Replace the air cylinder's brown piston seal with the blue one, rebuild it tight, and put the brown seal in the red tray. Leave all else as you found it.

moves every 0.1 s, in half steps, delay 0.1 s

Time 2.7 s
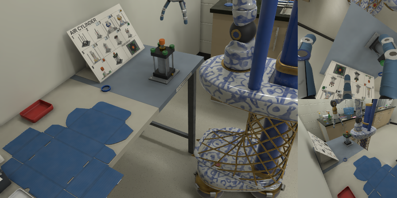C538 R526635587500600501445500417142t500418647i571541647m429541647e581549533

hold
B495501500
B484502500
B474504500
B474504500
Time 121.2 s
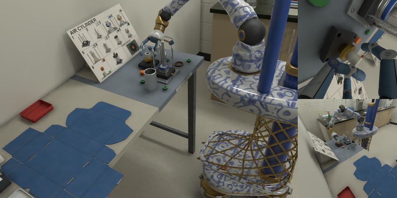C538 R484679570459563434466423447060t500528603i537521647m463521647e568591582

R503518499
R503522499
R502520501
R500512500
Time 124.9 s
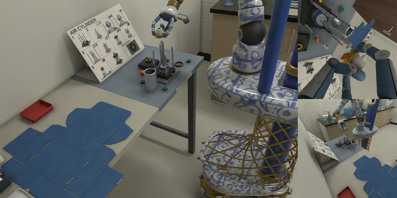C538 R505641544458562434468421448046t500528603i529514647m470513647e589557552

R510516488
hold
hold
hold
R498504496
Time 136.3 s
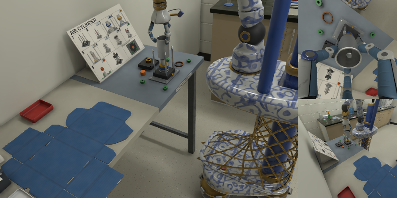C538 R504646541501600500447500415051t500468646i531517646m471517646e578552530

R500528500
R501508498
hold
R500498500
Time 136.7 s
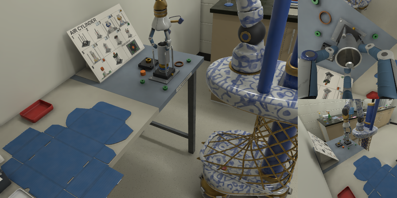C538 R504650540500600500447500415051t500468646i531517646m471517646e576552531

hold
R497504501
R497508498
R497508498498500499500
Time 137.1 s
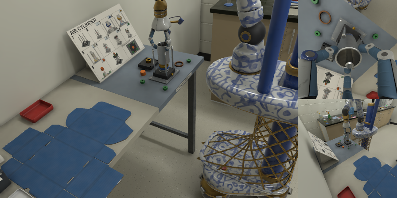C538 R504651541500600500447500415051t500468646i531517646m471517646e576553531

R498508499
R499510502
R500510500
R500510500
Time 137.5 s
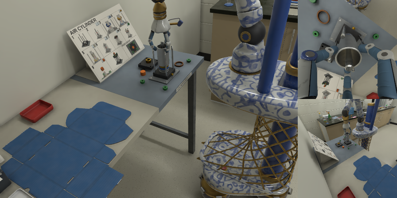C538 R503653540501600499447500415051t500468646i531517646m471517646e574553533

R500510500
R500510500
R501510498
R501510498
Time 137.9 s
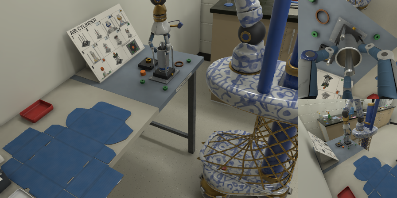C538 R503656540501600499447500415051t500468646i531517646m471517646e573554533

R500510500
R500510500
R500510500
R500508500
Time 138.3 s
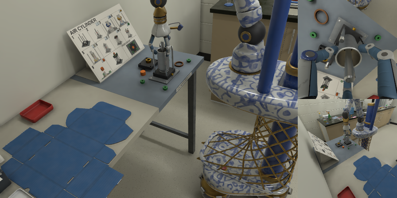C538 R503658540501600499447500415051t500468646i531517646m471517646e572554534

R500508500
R500510500
R500510500
R500510500
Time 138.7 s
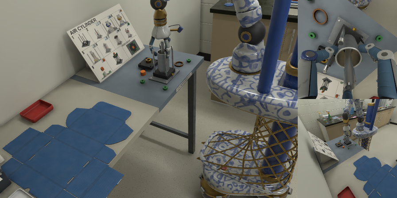C538 R503661540501600499447500415051t500468646i531517646m471517646e571555535

R500510500
R500510500
R500508500
hold
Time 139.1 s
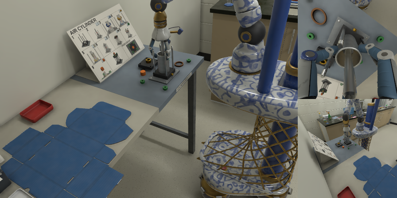C538 R503663540501600499447500415051t500468646i531517646m471517646e570556536

hold
R500498500
hold
R500500500
hold
Rt500511497i484492495m515493496
Rt500503499i495497499m505498499
Rt500499500i501500500m499500500
Rt500499500i501501500m499501500
Rt500498500i501501500m499501500
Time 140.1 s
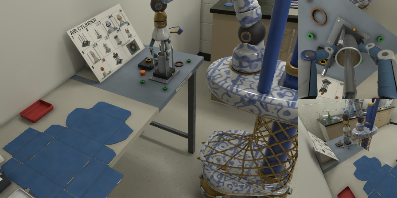C538 R503663540500600499447500415057t500466646i534519647m469518646e570556536

Rt500498500i502501500m498501500
Rt500497500i503501500m497502500
Ri502501500m498501500
R500500500t500497500i500501500
Rt500497500i499500500
R500496500i499500500
R500478500m499500500
R500454500
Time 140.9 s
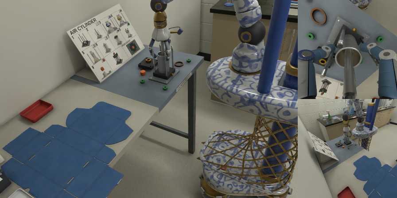C538 R503662540501600499447500415062t500461646i535520647m467520646e571555535

R502426501
R499406502
R492406509500504500500
R482420524500508500500
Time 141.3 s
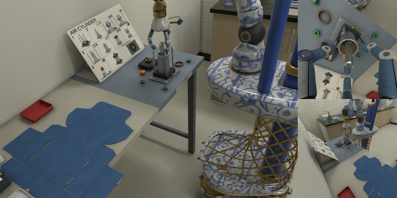C538 R503645540500600500447500415063t500461646i535520647m466520646e577552530

R465454549500512500500
R449490565500518500500
R449536565501518498500
R459570554501516498500
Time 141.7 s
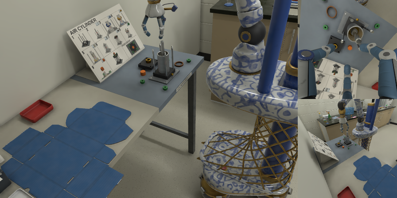C538 R494638551500600500438500421063t500461646i535520647m466519646e570556537

R465590544502512501500
R470598540501510503500
R472600537501510503500
R476600534502510501500
